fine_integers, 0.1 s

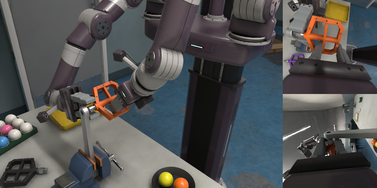R 534 19 253, 1 96 29, 2 29 -96, 33. L 451 44 241, 0 -64 -76, -100 -1 0, 45. Base. Camera 816 496 614, -60 -62 -51, -72 69 1
53407,1901,25327,-12743,-47,-247,3280,45136,4444,24060,18213,-18102,6639,4534,0,0,0

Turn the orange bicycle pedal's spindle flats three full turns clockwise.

53432,2057,25260,-12715,-79,-269,3209,45247,4392,24069,18241,-18019,6654,3554,0,0,0
